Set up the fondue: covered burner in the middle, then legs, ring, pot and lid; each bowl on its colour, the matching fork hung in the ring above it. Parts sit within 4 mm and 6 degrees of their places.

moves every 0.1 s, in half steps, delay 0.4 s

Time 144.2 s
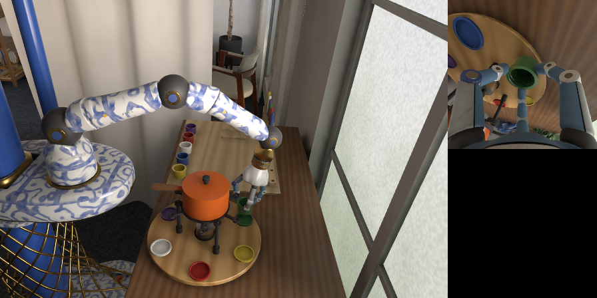C533 R529690458478597489582512444050t500466646i528516646m470516646e470593462

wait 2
R498502501
R496504501
R496508501
R498510501
R498510501
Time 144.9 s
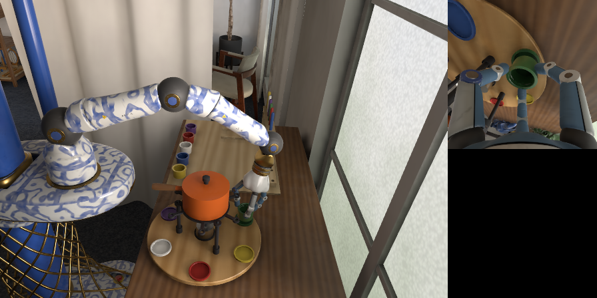C533 R529691455478597489582512444050t500466646i528515646m470516646e470593462

R500508500
R500508500
R500508500
hold
hold
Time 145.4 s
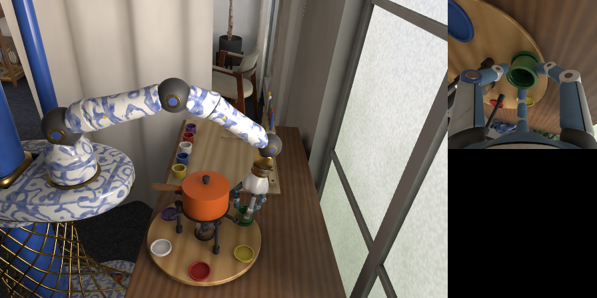C533 R529693456478597489582512444050t500466646i528515646m470516646e470594462

hold
R499500498t500507498i494496498m508494497
Rt500501500i499500500m501500500
Rt500499500i501500500m499500500
Rt500498500i501501500m499501500
Rt500498500i502501500m498501500
Rt500498500i502501500m498501500
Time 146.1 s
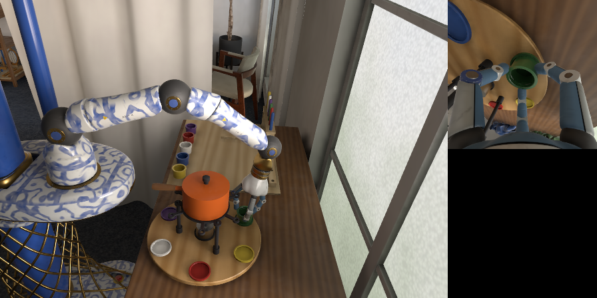C533 R529695456478597489582512444051t500466646i528516646m470516646e471595462

Rt500498500m498501500
Rt500499500i503502500
R501488502t500496500i505503500m496502500
R503468503t500494500i507504500m494503500
R505458517t500494500m495503500
R506464543500504500500
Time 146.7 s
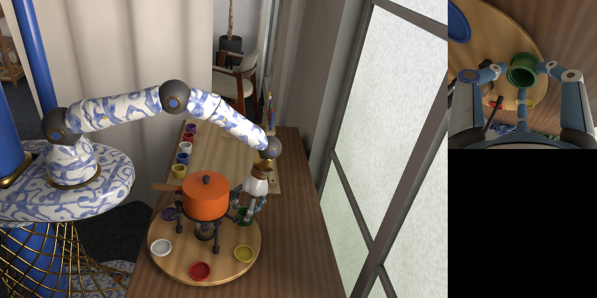C533 R529695456478597489582512444059t500462646i532518647m467519647e471595462

R500474569500508500500
R485484588500516500500i501501500
R464492594501522502500
R443498589501524502500
R426500579501522502500
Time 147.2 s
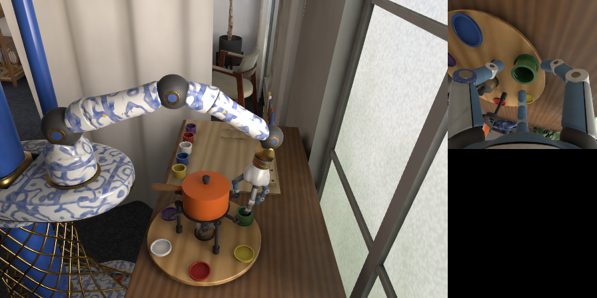C533 R529687464478597489581512442072t500456646i538521647m462522647e469592466

R415500568501522502500e464440523
R411502563501522502500
R410502562501522502500
R410502562501520502500
R410502560501520502500
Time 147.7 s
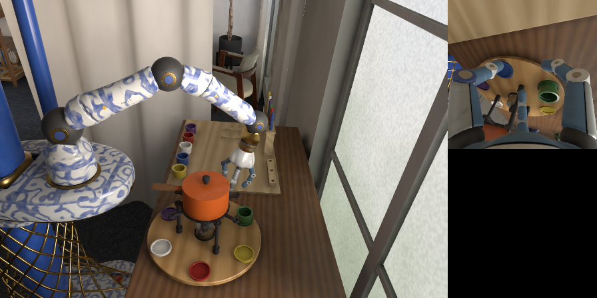C533 R514686486476597494567512427072t500456646i539522647m462522646e463580475

R409502558499520503500
R409502558500520504500
R412504559501518504500
R412504559501512502500
R421502551499508503500
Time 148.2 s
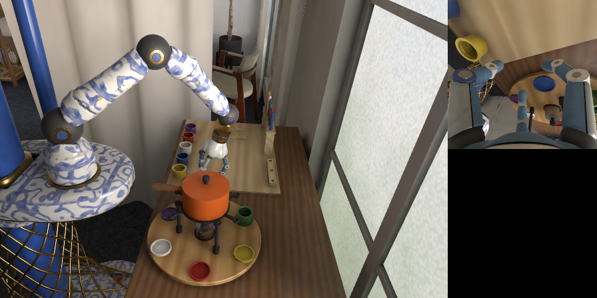C533 R490687502474597499552513416072t500456646i539522647m462522646e452569483

R438502540
R462502524
R483500511
hold
hold
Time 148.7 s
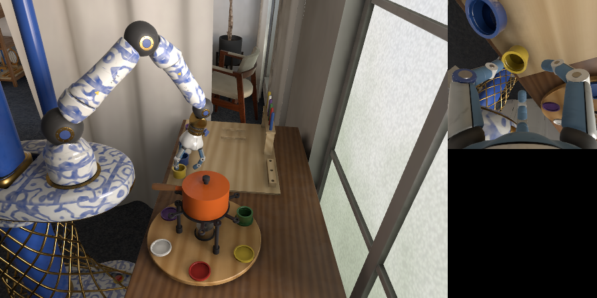C533 R469688516473596501543513411072t500456646i539522647m462522646e444563489

hold
R501518502
R500538506t500503500i497499500m503499500
R500544506t500508500i493496500m507496500
R499538503t500512500i490494500m510494500
R499524498t500512500i490494500m510494500
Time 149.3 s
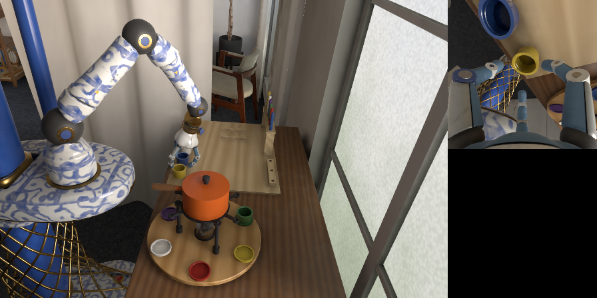C533 R466688518472596501543514411072t500456646i539522647m462522646e444564490

Rt500512500i489494500m511494500
Rt500502499i498499499m503499499
Rt500507497i492496497m509495496
Rt500512495i486492494m516491493
Rt500514495i484491493m517490493
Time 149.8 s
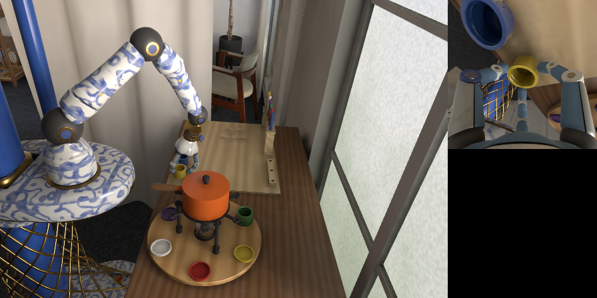C533 R466697518472596501543514411053t500466647i530517647m470517647e447569493

R502496499t500513496i485492494
R509478494t500512496m516490494
R519458484
R538446465500502500500
R557442449500504500500
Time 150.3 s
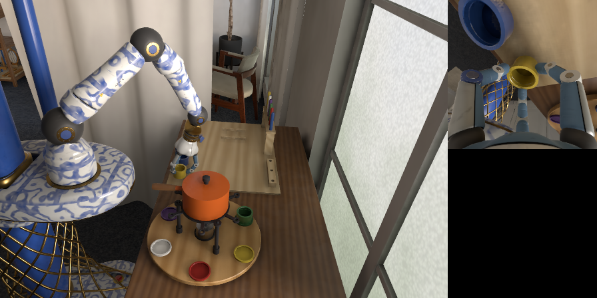C533 R466697518472596501543514411050t500467646i529516646m471517646e447569493

R569444440499506498500
R570450438499508498500
R571454435499510498500
R572454432500512500500
R572454432500512500500
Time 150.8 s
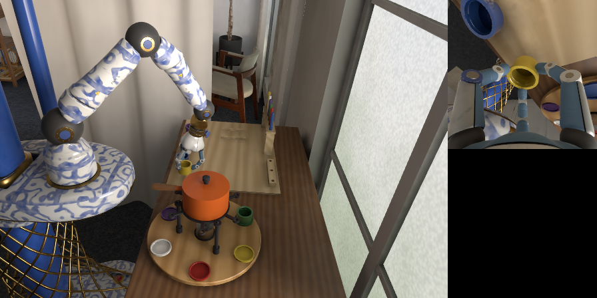C533 R476686510473596502541514410050t500467646i529516646m471517646e446563485

R574456432499512498500
R573458434497512499500i484493494m515489494
R572458432497512499500
R573458430499512498500
R571460429499512498500
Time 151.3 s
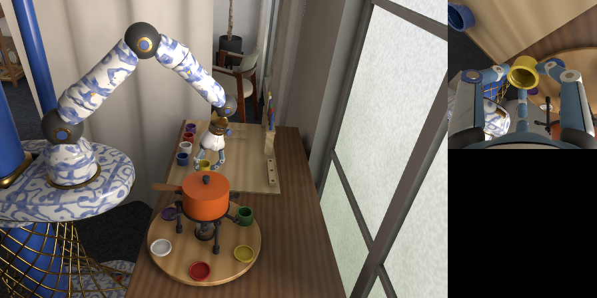C533 R495673493474596505532513406050t500467646i529516646m471517646e449562475

R567464426499512498500
R565470420500512500500
R560478413500512500500
R554486408499512498500
R544494405499512498500
